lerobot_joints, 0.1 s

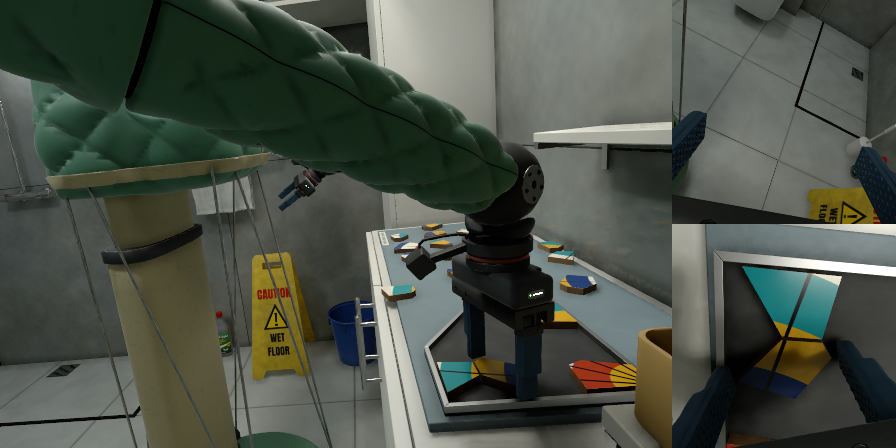R joints 59 72 -89 113 -111 67 19, 596 -444 37, 0 0 -100, -44 90 1, 76. L joints 8 97 -73 141 91 -77 63, 64 432 123, -82 -14 -55, -29 94 20, 110. Torso joints 859. Camera 515 -878 305, -20 96 -20, 98 18 -11
{"right_j1.pos": 58.7, "right_j2.pos": 71.6, "right_j3.pos": -89.3, "right_j4.pos": 112.6, "right_j5.pos": -111.3, "right_j6.pos": 67.2, "right_j7.pos": 19.1, "right_grip.pos": 69, "left_j1.pos": 8.2, "left_j2.pos": 96.8, "left_j3.pos": -72.7, "left_j4.pos": 141.0, "left_j5.pos": 91.2, "left_j6.pos": -76.9, "left_j7.pos": 63.1, "left_grip.pos": 100, "t1.pos": 858.6}

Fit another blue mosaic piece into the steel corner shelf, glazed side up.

{"right_j1.pos": 58.6, "right_j2.pos": 71.6, "right_j3.pos": -89.3, "right_j4.pos": 112.6, "right_j5.pos": -111.4, "right_j6.pos": 67.1, "right_j7.pos": 19.1, "right_grip.pos": 74, "left_j1.pos": 8.2, "left_j2.pos": 96.8, "left_j3.pos": -72.7, "left_j4.pos": 141.0, "left_j5.pos": 91.2, "left_j6.pos": -76.9, "left_j7.pos": 63.1, "left_grip.pos": 100, "t1.pos": 858.6}
